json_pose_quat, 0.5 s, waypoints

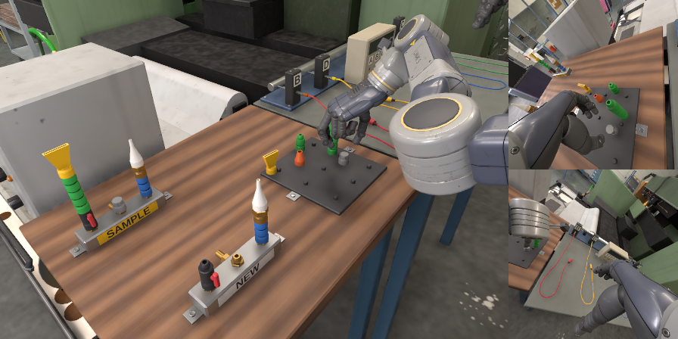R 494 -132 1160, 0 0 -100, 100 0 0, 96, tips 15 -12 123, 21 106 124, 4 106 125, -13 107 122, -28 104 102. L 626 140 956, 0 0 -100, -55 -83 0, 39, tips 15 -19 124, 24 -74 126, 6 -74 125, -10 -40 66, -21 -39 60. Base. Camera 182 642 1369, 68 -42 -60, -56 -83 -5
{"right": {"position": [0.494, -0.132, 1.160], "rotation": [0.000, 0.707, 0.707, -0.002], "gripper": 0.096, "thumb": [0.015, -0.012, 0.123], "index": [0.021, 0.106, 0.124], "middle": [0.004, 0.106, 0.125], "ring": [-0.013, 0.107, 0.122], "little": [-0.028, 0.104, 0.102]}, "left": {"position": [0.626, 0.140, 0.956], "rotation": [0.002, 0.957, -0.289, 0.000], "gripper": 0.039, "thumb": [0.015, -0.019, 0.124], "index": [0.024, -0.074, 0.126], "middle": [0.006, -0.074, 0.125], "ring": [-0.010, -0.040, 0.066], "little": [-0.021, -0.039, 0.060]}, "base": [0.000, 0.000, 0.000]}

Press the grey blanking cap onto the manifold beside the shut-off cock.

{"right": {"position": [0.494, -0.131, 1.160]}, "left": {"position": [0.632, 0.126, 0.946], "rotation": [0.001, 0.958, -0.288, 0.001], "thumb": [0.015, -0.019, 0.123], "ring": [-0.010, -0.040, 0.065], "little": [-0.021, -0.040, 0.060]}}
